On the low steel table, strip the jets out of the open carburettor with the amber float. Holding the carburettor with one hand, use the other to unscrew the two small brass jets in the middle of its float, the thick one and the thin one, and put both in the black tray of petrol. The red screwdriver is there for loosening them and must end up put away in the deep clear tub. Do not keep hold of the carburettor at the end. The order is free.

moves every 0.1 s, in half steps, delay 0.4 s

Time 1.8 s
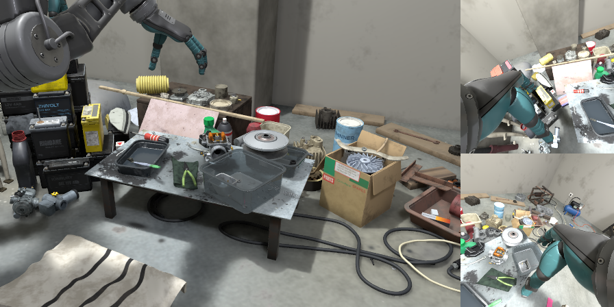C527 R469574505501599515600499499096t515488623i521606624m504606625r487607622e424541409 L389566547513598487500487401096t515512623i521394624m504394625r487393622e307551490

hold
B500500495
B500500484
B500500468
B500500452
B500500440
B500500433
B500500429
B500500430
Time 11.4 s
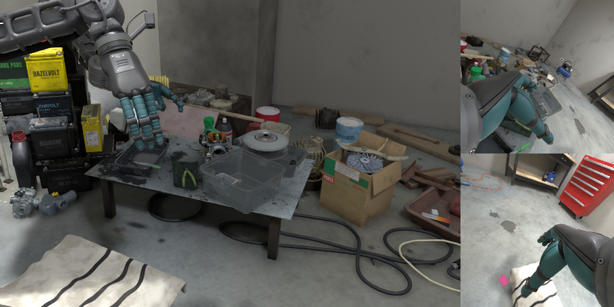C527 R463581433514599505537499407096t515488623i521606624m504606625r487607622e357549437 L453615535548543424418494444096t515512623i524395624m506394625r490460566e362551619

L455552591523472520500e490490515
L456542579520476519500e494490513
L462532564519482516500e495492511
L470524548516486512500e496496507
L478516531509490509500e497498505
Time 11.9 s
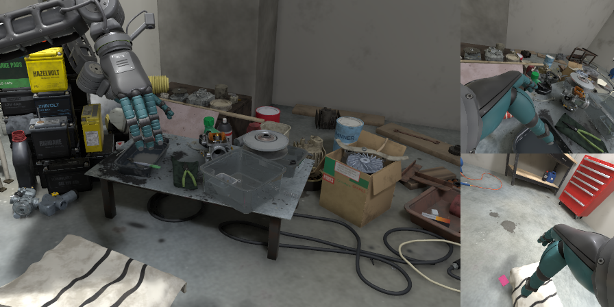C527 R463581433514599505537499407096t515488623i521606624m504606625r487607622e357549437 L442634566557569455441495419096t515512623i524395624m506394625r490460566e359547625

L488508516504494504500
hold
L502500501
hold
hold
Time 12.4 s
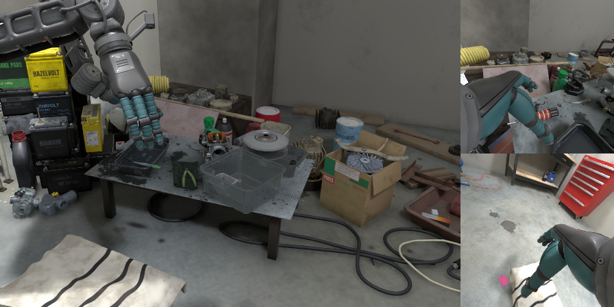C527 R463581433514599505537499407096t515488623i521606624m504606625r487607622e357549437 L434641579554578470452500412096t515512623i524395624m506394625r490460566e358546627

L503508499t500494501i500509501m500507500
L503514499t500488501i500515501m500512500
L504518497499500502500t500487501i500514500m500512500
L503518499t500487500i500511500m500512500
L502518501t500488500i500512500m500512500
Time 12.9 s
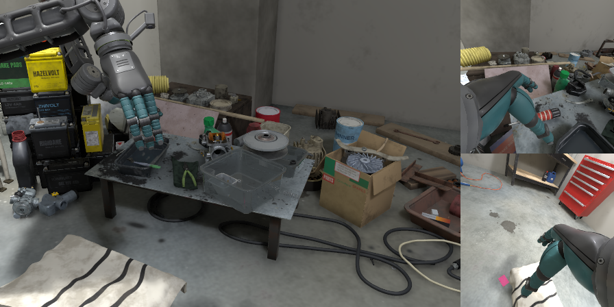C527 R463581433514599505537499407096t515488623i521606624m504606625r487607622e357549437 L435641579554579470452500412096t515511623i524397625m506395625r490460566e358546627

L503518499t500487500i500513500m500512500
L503518499t500487500i500510500m500512500
L504516500t500496500m500505500
L502514501t500497500m500505500
L502512501t500502500m501500500
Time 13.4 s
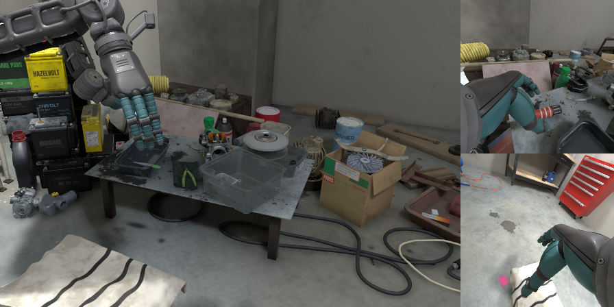C527 R463581433514599505537499407096t515488623i521606624m504606625r487607622e357549437 L435646579554579470452500412058t515491624i524419625m506415625r490460566e359548624

L500512500t500496500i500503500m500503500r500500499
L501512498t500497500i500501500m500502500r499500500
L501512498t500494499i500503499m500503499r500500499
L502512501t500499500i500499500m500501500r500500501
L500512500i500498500
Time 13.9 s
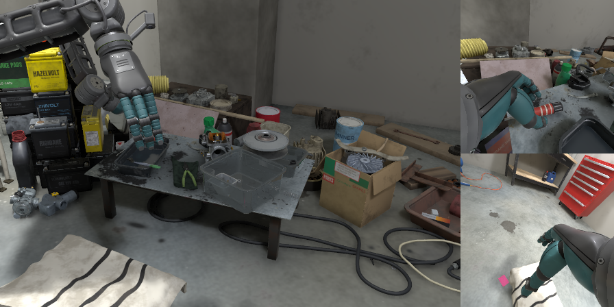C527 R463581433514599505537499407096t515488623i521606624m504606625r487607622e357549437 L436650579554579470452500412046t515485624i524425625m506422625r490460566e361550622

L500512500
L500510500
L500510500
hold
L498504499
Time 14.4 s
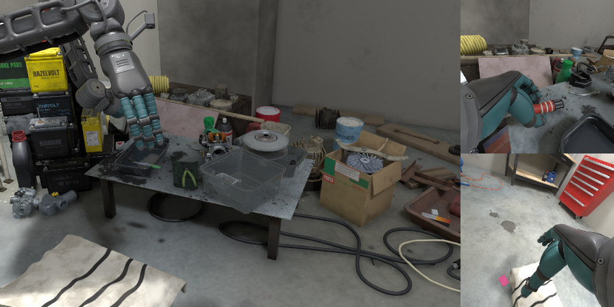C527 R463581433514599505537499407096t515488623i521606624m504606625r487607622e357549437 L436653579554579470452500412042t515482624i524425625m506425625r490460566e362551620

Lt500495500i500505500m500504501
hold
Lt500495500
Lt500496500i500505500m499505500
Lt500496500m499506500
L498504495499500502500t500496500i500505500
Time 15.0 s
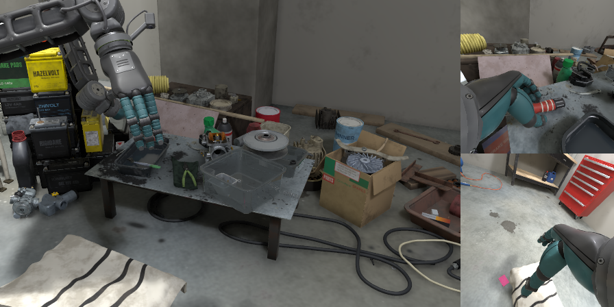C527 R463581433514599505537499407096t515488623i521606624m504606625r487607622e357549437 L436654579554579470452500412038t515480624i524427625m507426625r490460567e362551619

L497504496t500496500i500505500m500505500
Lt500495500i500505500m500505500
Lt500495500i500505500m500505500
Lt499500500i500503500m499505500
Lt500496498m499502499r500500499
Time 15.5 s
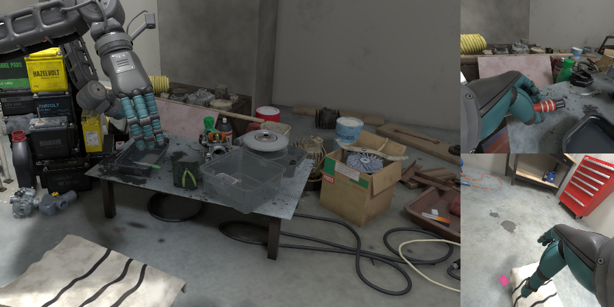C527 R463581433514599505537499407096t515488623i521606624m504606625r487607622e357549437 L437654579554579471452500412026t515474624i524434625m507431625r490460567e362551619

Lt501489497i499504499m499505498r500500497
Lt502482494i498507497m499507497
Lr500500497
Lt501484495i499509497m499509497r500500497
hold
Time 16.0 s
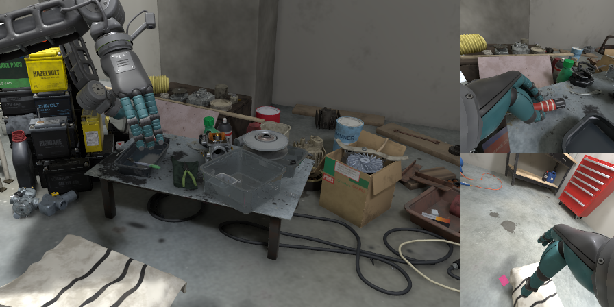C527 R463581433514599505537499407096t515488623i521606624m504606625r487607622e357549437 L437654579554579471452500412021t515472624i524438626m507434625r490460566e362551619

Lr500500497
Lr500500497
hold
Lr500499497
Rt517509502i501507497m500503500r500501500
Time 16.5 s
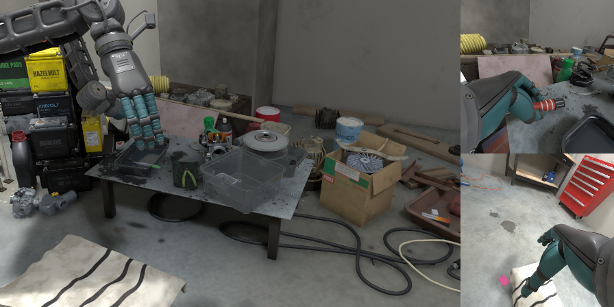C527 R463581433514599505537499407096t515488623i521606624m504606625r487607622e357549437 L437654579554579471452500412018t515469624i524438625m506435625r490460561e362551619

Rt548539497i502520490m500516497r499508497
Rt560569479i504529482m500529491r498521491 Lr500499499
Rt538589459i505531476m500538481r497526486
Rt499580455m500530481r496527481
Rt481550470m501515488
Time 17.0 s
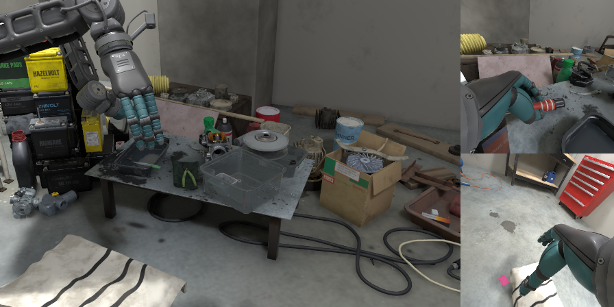C527 R463581433514599505537499407096t535498625i522612622m504611625r487609621e357549437 L437654579554579470452500412018t515469624i524438625m506435625r490459557e362551619

Rt483522487i501503496m501505495r498506495
Rt491508495i499493505m500498502r500499501
Rt498501500i498472512m500480512r501488509
Rt502497502i497453507m500454515r503467513
Rt502496504i498451495m500444504r503449507
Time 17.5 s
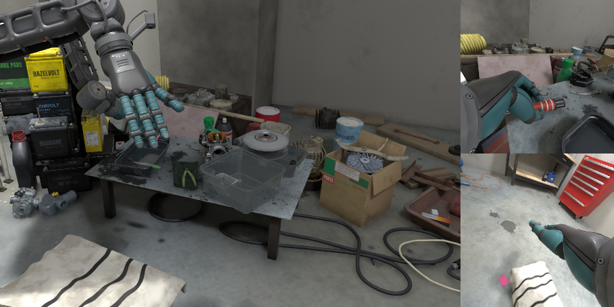C527 R463581433514599505537499407031t562599577i526640601m504651605r483642601e357549437 L437654579554579470452500412018t515469624i524438625m506435625r490458556e362551619

Rt505495503m500456494r503452496
Rt504497501r501473493
Rt503498501i500497498m500492496
Rr500497497
R499500502503500499500 L496502498
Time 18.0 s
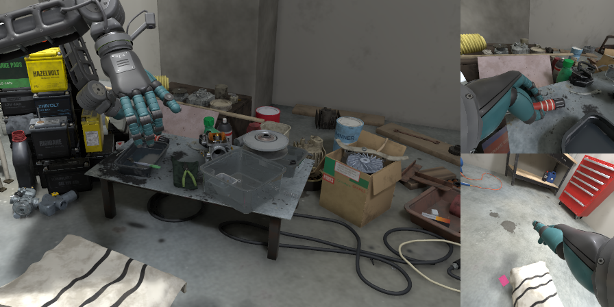C527 R463581433514599505537499407000t562598579i523584607m504592615r486590612e357549437 L437654579554579470452500412018t515469624i524438625m506435625r490458556e362551619

R501494512511496496500r500498498 L496490498
R502486523521490495500 L496476498
R504484533529486492500 L497460501t500487497i498507498m500506498r500499499
R505482540534484490500 L500450500t500490498i499504499m500505499e490482529
R506482541537484489500 L504446497t501488497i499505498m500506498
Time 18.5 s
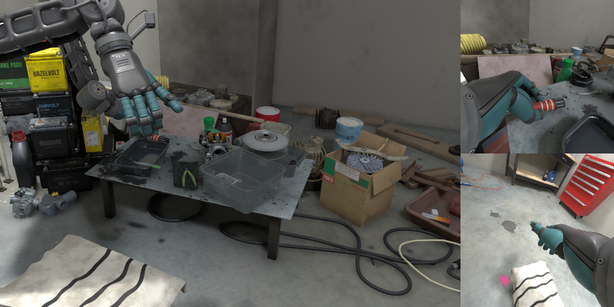C527 R463580434516598509538502408000t565596580i523581605m504584611r487579606e357549438 L436653579554579470452500412017t515469624i524438625m506435625r490458556e362551619

R508480542535486488500 L505446494t502486496
R507482539534486490500 L507450490497500496500t502485495i499506498m500508497
R507482539534484490500 L509456487495502493500
R506482541537484489500e492496498 L509464487490504488500t502484495i499506498m500509497
R506484541537486489500 L511470487487506482500
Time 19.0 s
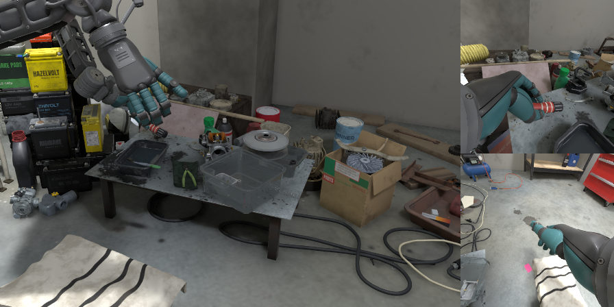C527 R465575445521590539552524418000t565596580i523581605m504584611r487578605e353548440 L436641578553579470452499412016t514469624i524441624m506435625r490457555e359547626

R508484542534486490500 L511472487485508481500
R508484542534484490500 L512472486485508481500
R508484542534484490500 L512470484485506481500
R508484542537484489500 L514470480485506481500
R508484542537486489500 L515470478484508483500
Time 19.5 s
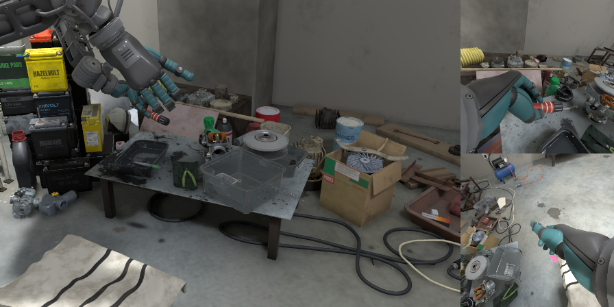C527 R467570457521570568565542437000t565596580i523581605m504584611r487578605e351547440 L439631574560569461448497414015t515468624i524441624m506435625r490457555e357544630

R508484542534486490500 L516472481486508484500
R509484545534484490500 L516470481487506482500
R511486546536484491500 L516470481485506481500
R510486543536486491500 L515470478485506481500
R509484545535486488500e516508504 L517472479485506481500
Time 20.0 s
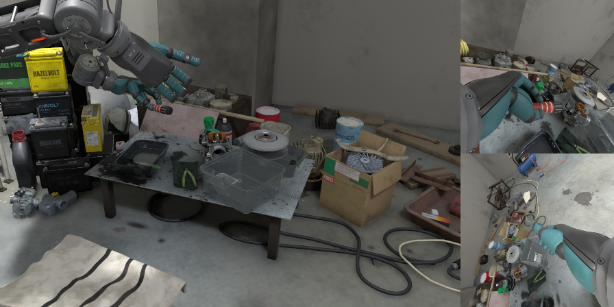C527 R469564469516543589577551462000t565596580i523581605m504584611r487578605e352548442 L443622568567553448442494419015t515468624i524441624m506435625r490457555e359543633

R508486546535484488500e518504491 L517472479485508481500
R509486545534484490500e524510501 L515470478484508483500
R510484543534484490500e528516520 L517470479486506484500
R510484547536486491500e529514514 L518470482487506482500
R511484550536486491500e530510503 L516472481485508481500
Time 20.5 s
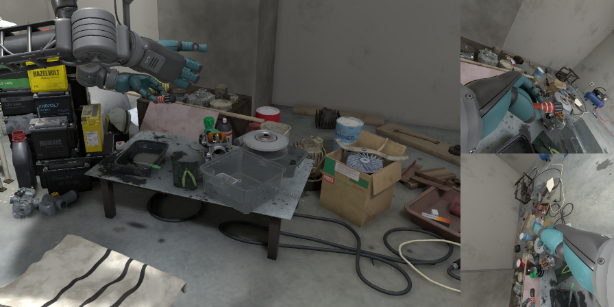C527 R471559482505511599586551490000t565596580i523581605m504584611r487578605e357551443 L448614562571533438436493423015t515468624i524441624m506435625r490457555e362544633

R510486547534484490500e534508499 L517472479485508481500
R511486546535484488500e536510504 L516470477484506483500
R510486547534486490500e539510506 L518470478484506483500
R510486547534486490500e540512513 L518470478487506482500
R507486548534484490500e544512515 L517470479487506482500
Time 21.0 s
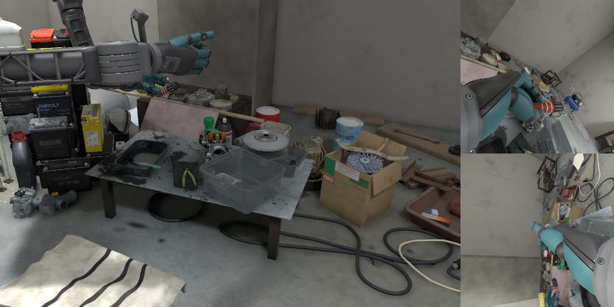C527 R473554495490479597589541518000t565596580i523581605m504584611r487578605e365554445 L452605557570512430430493429015t515468624i524441624m506435625r490457555e366546632

R506488546536484491500e547510512 L517472479484508483500
R505490545534486490500e547506510 L520470478484508483500
R501492547531486491500e545506513 L520470478485506481500
R497496552526488493500e539506517 L518472478487506482500
R484506564515494496500e521502508 L515474478486506484500
